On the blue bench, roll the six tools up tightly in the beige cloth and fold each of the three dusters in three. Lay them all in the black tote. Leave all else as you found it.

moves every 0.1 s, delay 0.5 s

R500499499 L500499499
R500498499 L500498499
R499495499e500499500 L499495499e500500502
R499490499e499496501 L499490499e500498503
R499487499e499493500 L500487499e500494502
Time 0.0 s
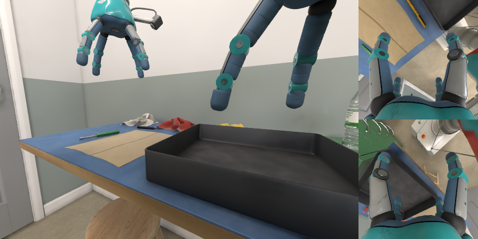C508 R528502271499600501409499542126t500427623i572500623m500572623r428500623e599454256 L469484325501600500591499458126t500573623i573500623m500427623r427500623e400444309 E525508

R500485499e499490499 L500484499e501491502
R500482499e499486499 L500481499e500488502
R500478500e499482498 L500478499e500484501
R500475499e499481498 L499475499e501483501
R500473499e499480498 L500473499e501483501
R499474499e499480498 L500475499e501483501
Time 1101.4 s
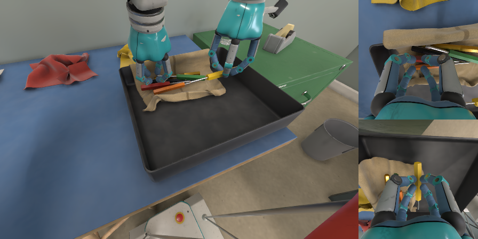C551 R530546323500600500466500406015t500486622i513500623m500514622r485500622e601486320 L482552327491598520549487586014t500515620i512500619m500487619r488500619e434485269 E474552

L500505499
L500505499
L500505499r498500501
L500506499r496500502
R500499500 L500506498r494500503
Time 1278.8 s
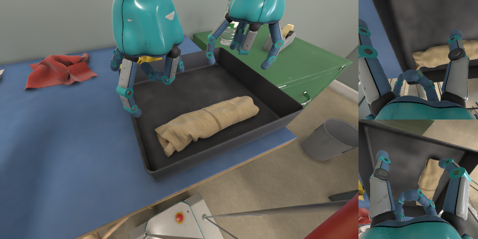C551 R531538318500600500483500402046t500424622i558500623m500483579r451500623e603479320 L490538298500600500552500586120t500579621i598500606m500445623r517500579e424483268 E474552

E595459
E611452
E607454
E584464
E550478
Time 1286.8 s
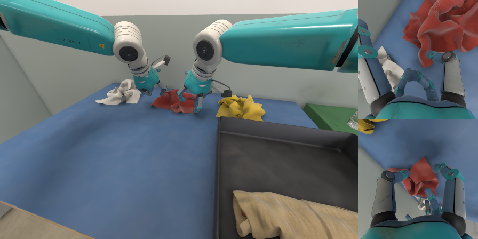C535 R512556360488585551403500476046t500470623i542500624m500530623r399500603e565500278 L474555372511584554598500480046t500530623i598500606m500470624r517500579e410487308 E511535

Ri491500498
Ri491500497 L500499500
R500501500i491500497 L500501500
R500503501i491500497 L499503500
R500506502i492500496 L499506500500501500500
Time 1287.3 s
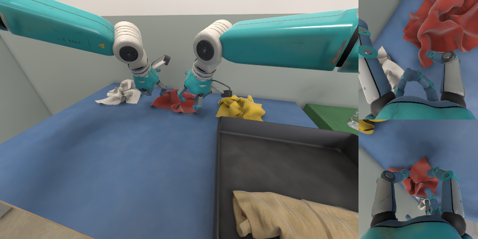C535 R512556360488585551403500476046t500470623i529500622m500530623r399500603e565500278 L474555372511584554598500480046t500530623i598500606m500470624r517500579e410487308 E511535

R500508503i492500496 L499508500
R500509503i492500496 L498508500
R500509503i492500496 L498508501
R500509502i492500495 L499508500
R499509500i493500495 L500509500
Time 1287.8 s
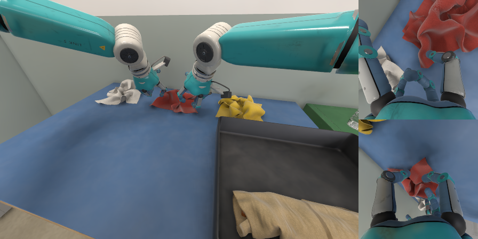C535 R513558361488585551403500476046t500470623i516500618m500530623r399500603e563500278 L473557373511584554598500479046t500530623i598500606m500470624r517500579e410488307 E511535

R500508500i493500495 L500508499
R500507500i493500495 L500507499
R499505499i493500494 L499505499
R500503499i494500494 L500503499
R501501499i494500494
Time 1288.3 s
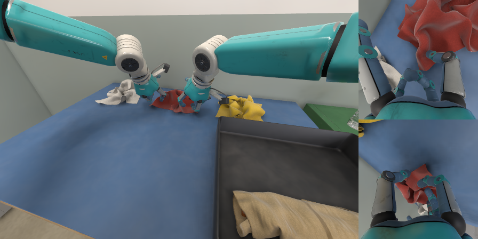C535 R513564362488585551403500476047t500470623i504500611m500530623r399500603e559502277 L473563373511584553598500479046t500530623i598500606m500470624r517500579e411491307 E511535

Ri494500494 L500499499
Ri495500494
Rt500501499i495500493
Ri495500493
R499500499i495500493 L500499499
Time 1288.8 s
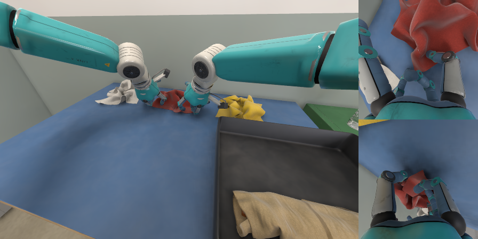C535 R513567363488585551403501476047t500470623i496500604m500530623r399500603e557503276 L473566373511584554598500479046t500530623i598500606m500470624r517500579e412493307 E511535

R499500499i496500493 L500500499
R499501499500500501500t500499501i496500493
Ri496500493 L500501500m500500499
Rt500499502i497500493
R500502499t500499502i497500493 Lm500500499
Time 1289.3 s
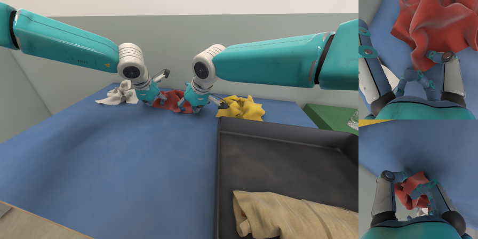C535 R513567362488585551403501476046t500471622i488500594m500530623r399500603e556503276 L473566373511584554598500479046t500530623i598500606m500470624r517500579e412493306 E511535

hold
Ri499500495
Rt500498501 Lt500501501m500500501
R500502500t500498500 L499499499
R500501500t500498499 Lt500502502
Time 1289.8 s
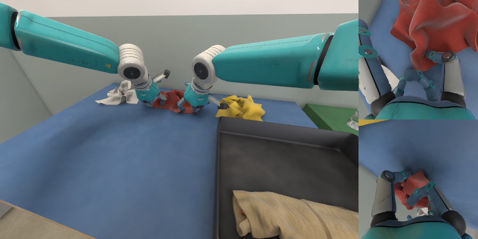C535 R512567363488585551403500476046t500470624i483500584m500530623r399500603e556503276 L473566373511584554598500479046t500530623i598500606m500470623r517500579e412494307 E511535

R500500500t500497499 L500499500
R500499500t500497499 L500498500
R500498499 Lt500502500
Rt500499500 Lt500501499
Rt500501501 Lt500501497
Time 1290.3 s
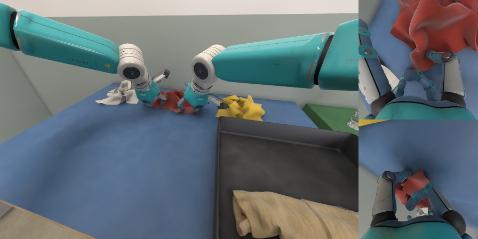C535 R512567363488585551403501476046t500470623i482500580m500530623r399500603e556503277 L473566373511584554598500479046t500530624i598500606m500470623r517500579e412494307 E511535

Rt500502501
Rt500502501 Lt500499499
Rt500504500 Lt500499501
Rt500504500
Rt500504500 Lt500495502m500504501
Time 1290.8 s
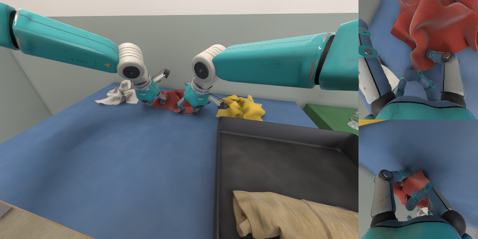C535 R512567362487585551403500476048t500468623i482500579m500530623r399500603e557503276 L473566373511584553598500479047t500531623i598500606m500470623r517500579e412493306 E511535

Lt500494502
Rt500499499 Lt500494502m500504501
Rt500496499 Lt500494501m500504501
Rt500495499 Lt500493501m500504501
Rt500498500 Lt500493500m500504501
Lt500493500m500504501
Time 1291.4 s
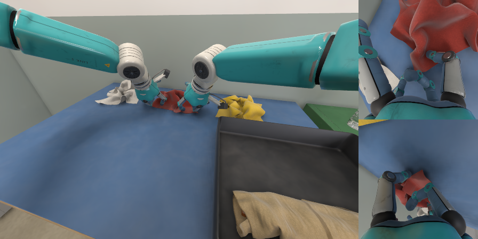C535 R513567362487585551403500476043t500473623i482500579m500530623r399500603e557503276 L473566373511584554598500479043t500528624i598500606m500471624r517500579e412493307 E511535

Rt500501501 Lt500492500m500504501
Lt500490498m500504501
Lt500488496m500505500
Lt500490495m500505499
hold
